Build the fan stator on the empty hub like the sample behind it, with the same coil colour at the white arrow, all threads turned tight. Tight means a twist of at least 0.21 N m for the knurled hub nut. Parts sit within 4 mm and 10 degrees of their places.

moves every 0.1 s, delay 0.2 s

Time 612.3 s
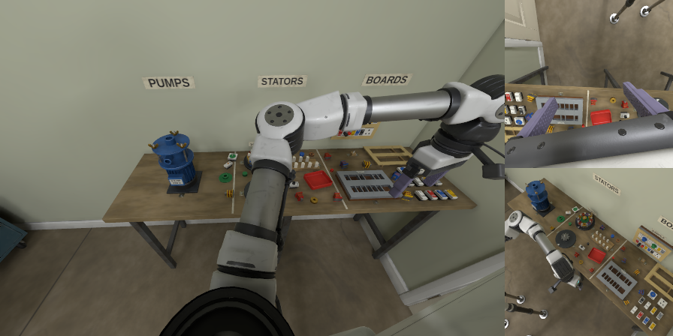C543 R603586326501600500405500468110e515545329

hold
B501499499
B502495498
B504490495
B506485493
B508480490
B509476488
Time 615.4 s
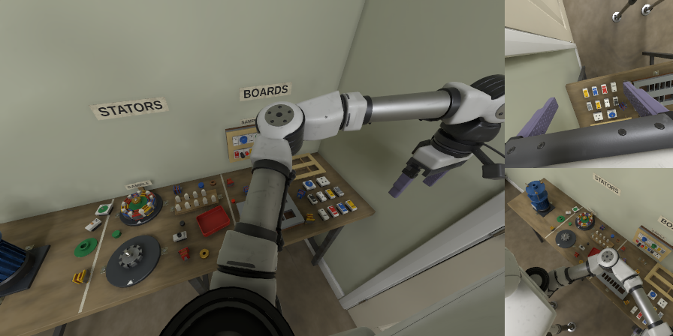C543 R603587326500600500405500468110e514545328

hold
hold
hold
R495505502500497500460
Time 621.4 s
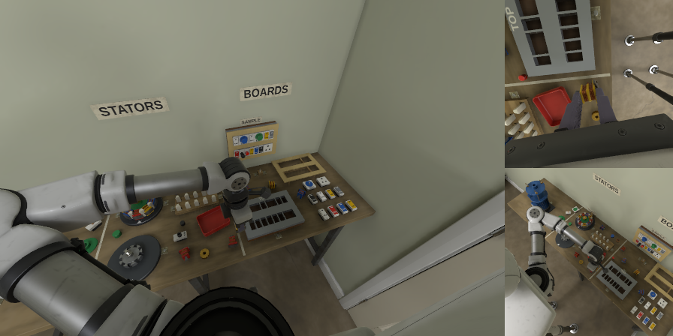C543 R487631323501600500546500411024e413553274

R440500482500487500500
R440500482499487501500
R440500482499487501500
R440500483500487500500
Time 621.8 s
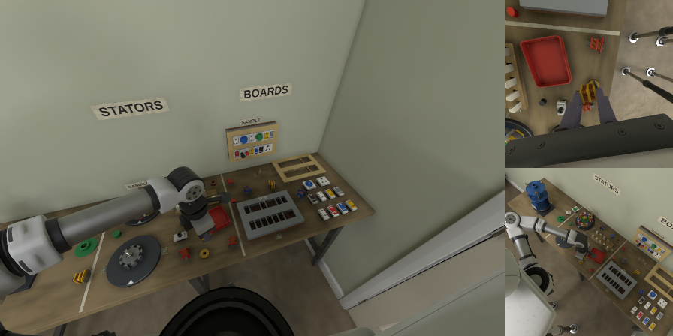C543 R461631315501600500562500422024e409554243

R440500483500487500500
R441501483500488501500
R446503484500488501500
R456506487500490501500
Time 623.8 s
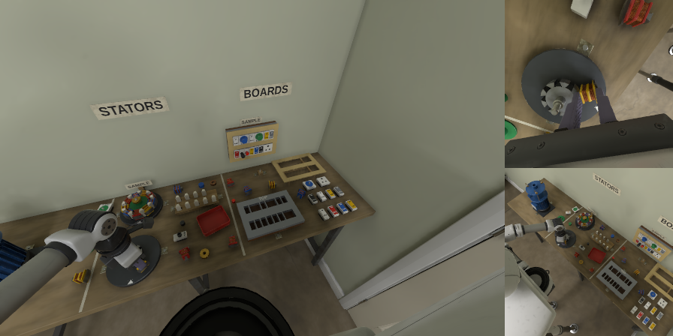C543 R412648300500600500586501449024e413565213

hold
R500502500500500500510
hold
hold
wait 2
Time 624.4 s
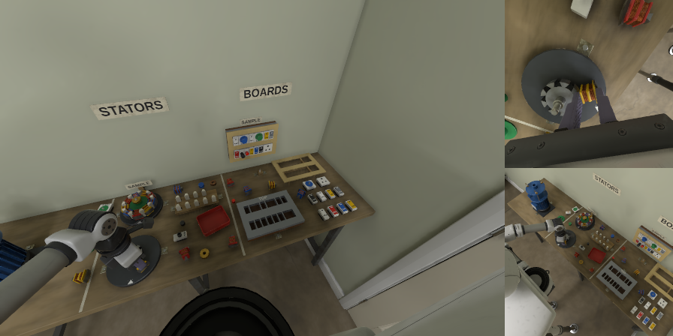C543 R412648300500600500586500449034e413565213

hold
R500497500
R500490500
R503482501500501500500
R509475502500502500500
R519474505500506500500
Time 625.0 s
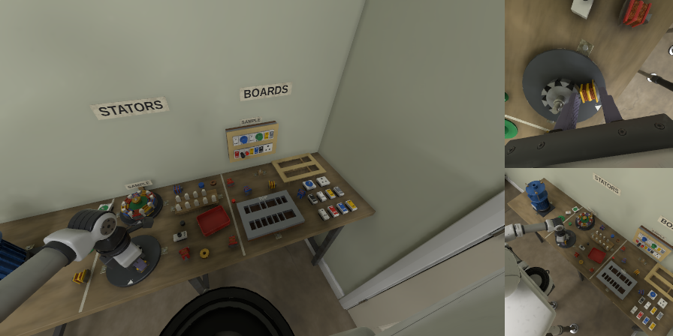C543 R412646300500600500586500449034e413564213

R531479509500510500500
R543488513500513499500
R552497515500516499500
R558503516500518500500
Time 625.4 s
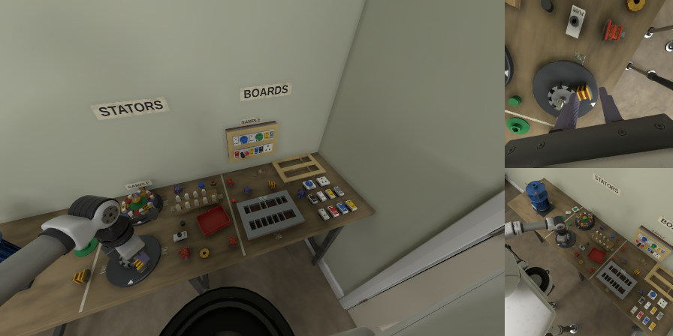C543 R423636303499600500579501439034e413557217

R560505517500519500500
R560506517500519499500
R559506517500519499500
R558506516500519500500
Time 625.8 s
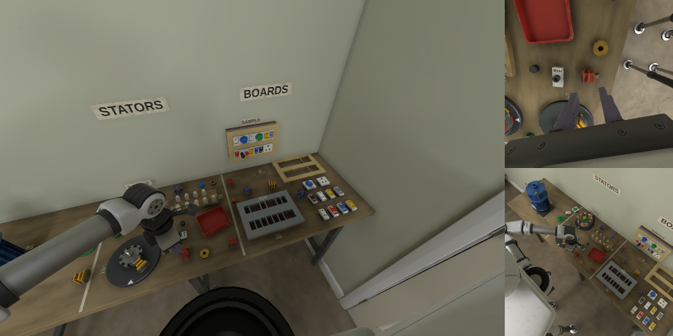C543 R445636310499600500563501422034e409557229

R557507516500518500500e501509564
R550509514500515499500
R540511511500512499500
R527511507500509500500
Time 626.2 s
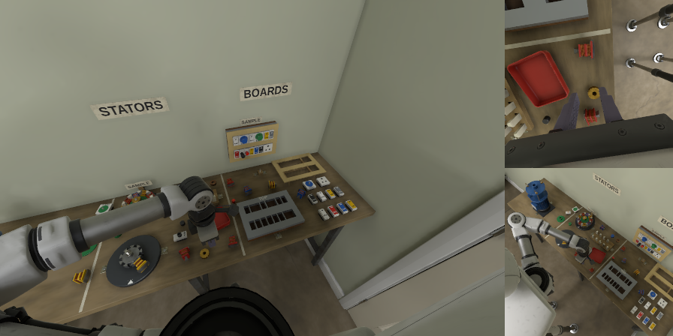C543 R473640318500600500536500407034e408560262

R514510504
R505508502
R502504500500501499500
R500500500
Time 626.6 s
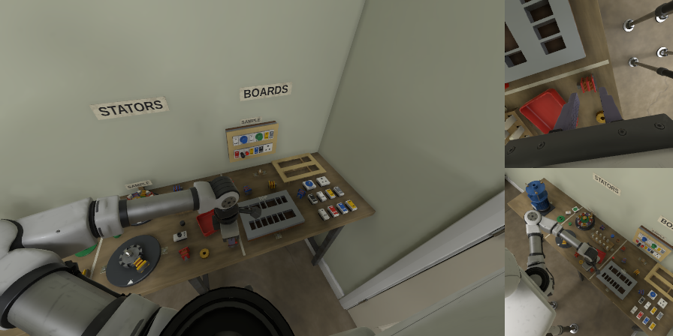C543 R483644320499600500526500403034e410563272

R499499500500500500500
hold
R500504500
R500511501500499500500
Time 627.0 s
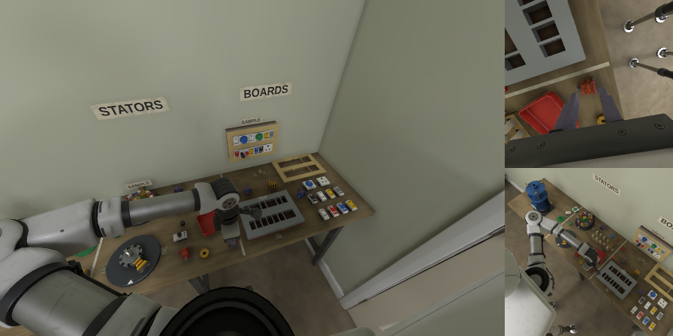C543 R483645321500600500525500403034e410563272

R500514501500498500500
R500514500
R500510499
R500505500
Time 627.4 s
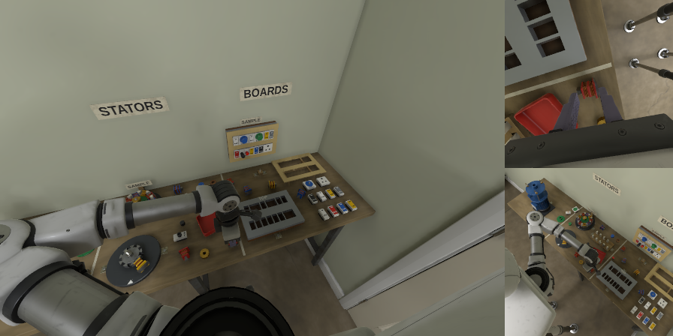C543 R483648321500600500527500404034e410565273

hold
hold
hold
R500499500500500500466
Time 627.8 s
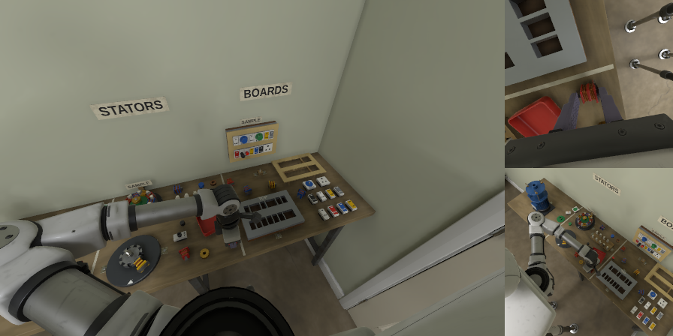C543 R483651321500600500527500404034e410567274

hold
hold
hold
hold
hold
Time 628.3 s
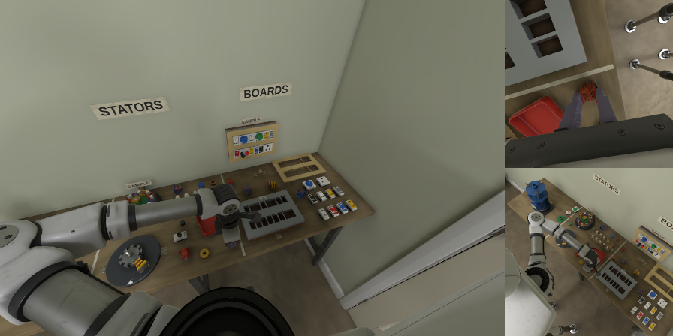C543 R483651321500600500527500404024e410567274

R500497500
R500490500
R499479500
R497467499
R490464497
R479467494
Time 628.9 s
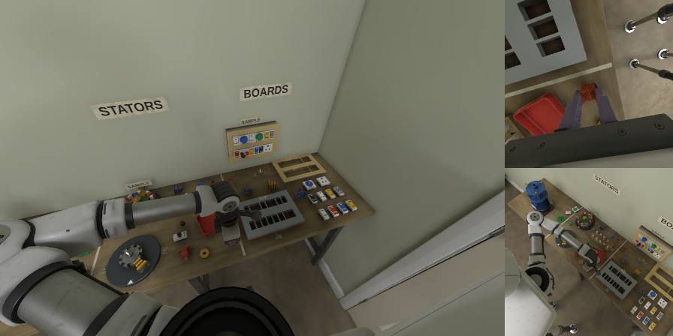C543 R483646321500600500527500404024e410564272

R466475490500499500500
R454487485e493498442
R446496482500498500500e495505435
R442500481
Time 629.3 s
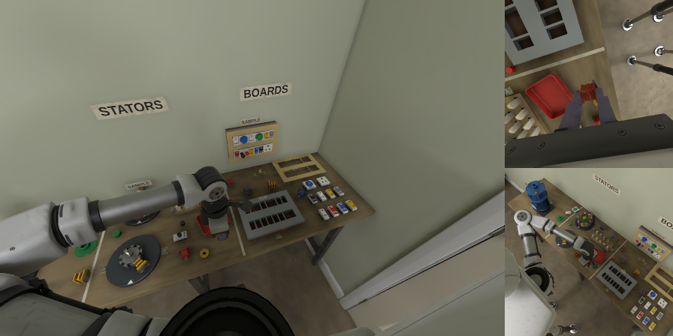C543 R474632318500600500527500404024e409556258

R441501481500499501500
R441501481500498501500
R441501481
R441502481
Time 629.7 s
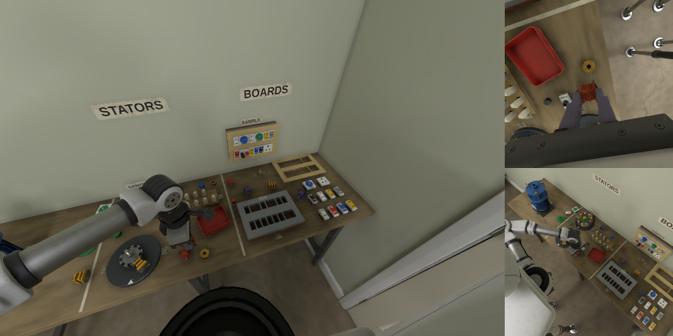C543 R446632309500600500530500404024e410559225

R442503481500499501500
R444503481500498501500
R452505484
R462509488499499500500
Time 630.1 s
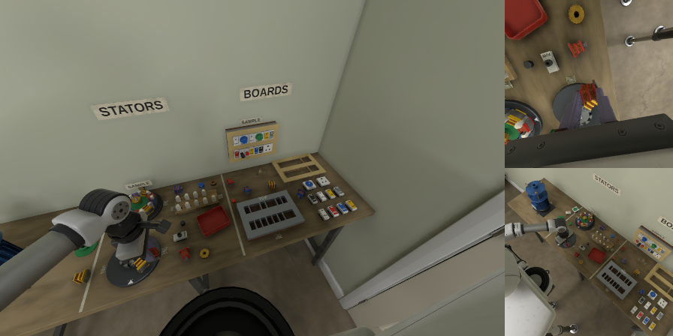C543 R424633301500600501531501405024e414560212

R475511492
R487509496
R495506498
R499503500
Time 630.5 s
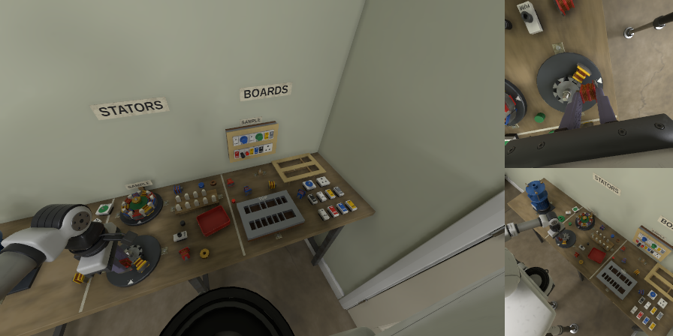C543 R406637295500600500533500406024e416563207

hold
hold
hold
R500505500501500500500
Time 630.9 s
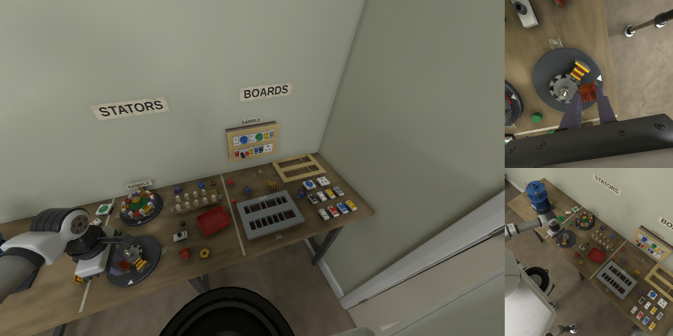C543 R406638295500600500533500406024e416564207

R500511500
R500516500501500500500
R501519500
R500517500
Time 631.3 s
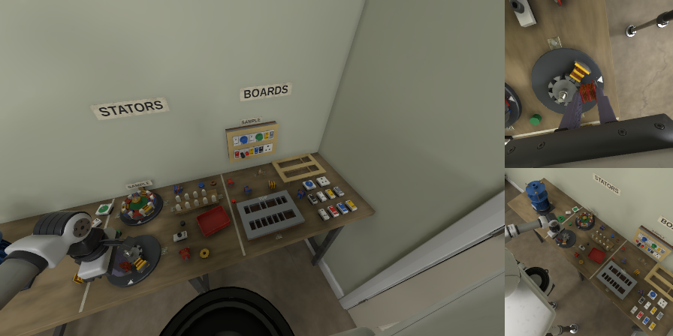C543 R406642295500600501533501406024e416566206

R500513500
R500507500
hold
hold
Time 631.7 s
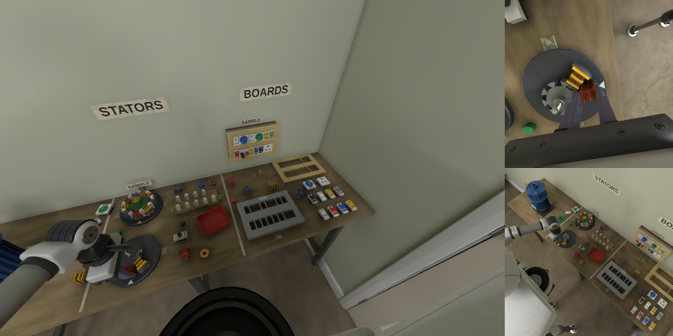C543 R406648295500600501533501406024e415569207

R500502500500500500510
hold
hold
hold
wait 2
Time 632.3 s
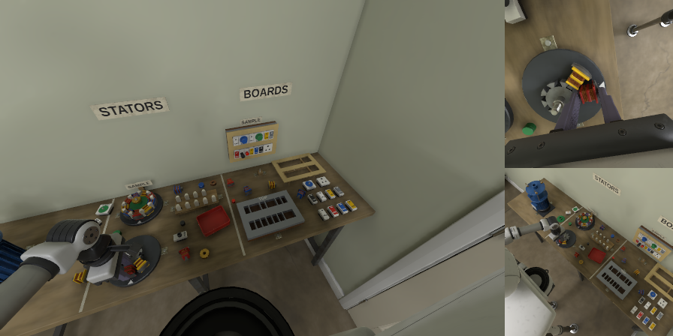C543 R406648295500600501533501406034e415569207

R500496500
R500490500
R504483504e500494502
R511479510500499500500e498493507
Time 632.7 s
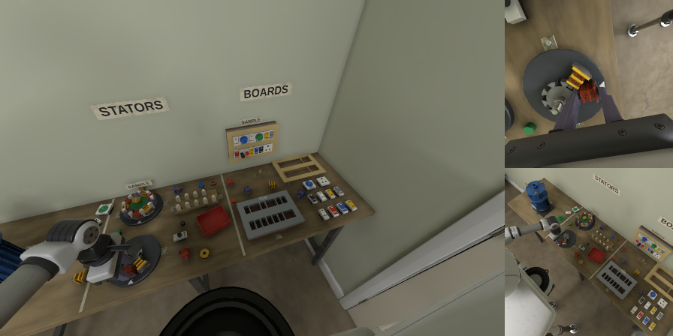C543 R406647295500600501533501406034e415569207

R521481519
R530485529500498500500
R538491537500497500500
R543498542500497500500
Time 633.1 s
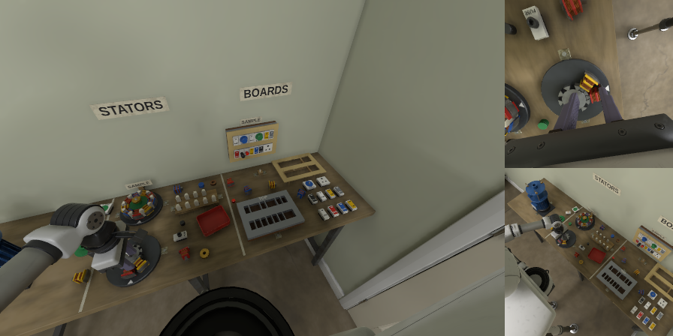C543 R414638303500600501535501406034e413565214

R546501544500497500500
R547502544500497500500
R546502544500497500500
R546502544500497500500
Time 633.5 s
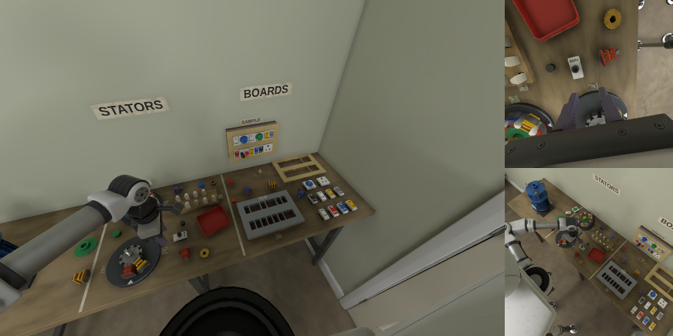C543 R431637320499600501539501408034e408564230

R546502544500497500500
R546501543500497499500
R546501543500497499500
R547502544501497500500
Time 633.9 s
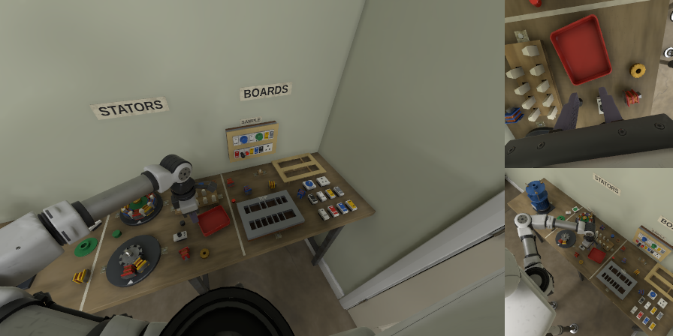C543 R451638339499600500543500410034e407564258

R547502544501497500500
R546501544500497500500e527508556
R545502543500497500500
R544504542
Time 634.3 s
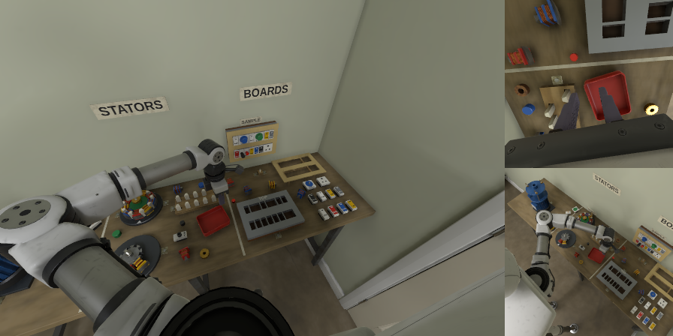C543 R471639359500600500547500412034e415566285

R539506537501498500500
R531509530501498500500
R521510521
R512510512501499500500
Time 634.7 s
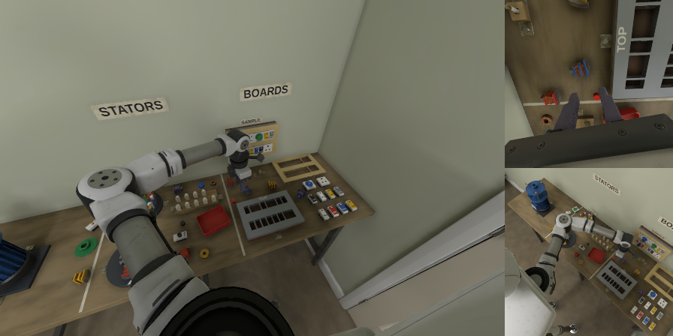C543 R489641376500600499550500414034e429570307

R505507505
R501503501
R499501500
hold
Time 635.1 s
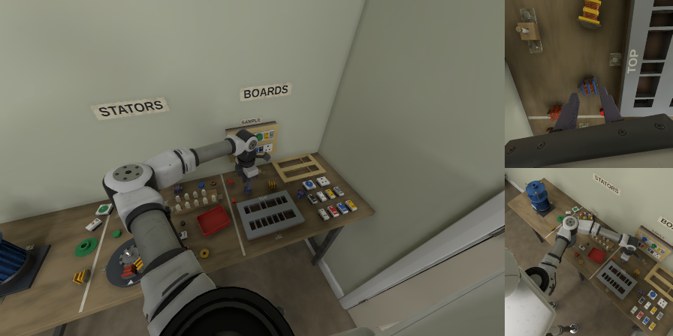C543 R494645380500600500551500414034e436572313

hold
R500506500500499500500
R500513500
R501515500
R501512500
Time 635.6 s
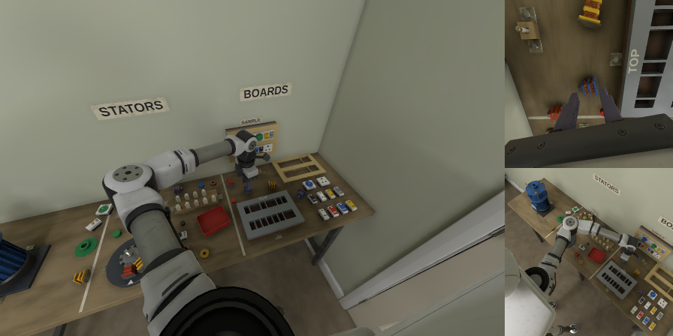C543 R494646381500600500552500414034e436573314

R500507500
hold
hold
hold
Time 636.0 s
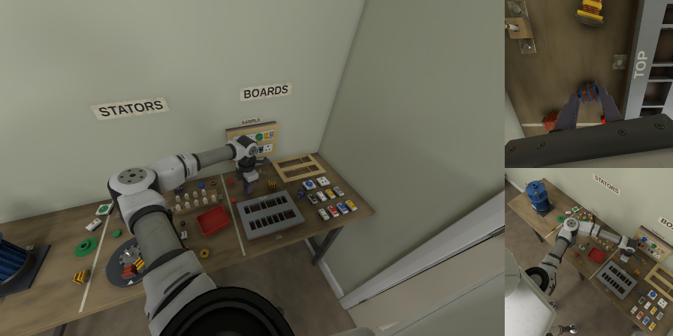C543 R494651381500600500552500415034e436576314

R500500500499500500466
hold
hold
hold
hold
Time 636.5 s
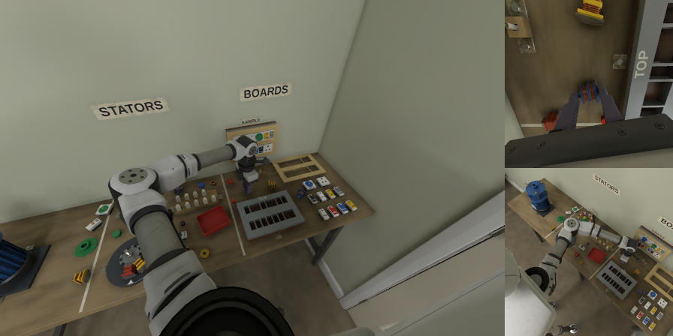C543 R494651381500600499552500415025e436576314

hold
R500496500
R500489500
R499478499501499500500
R498467498
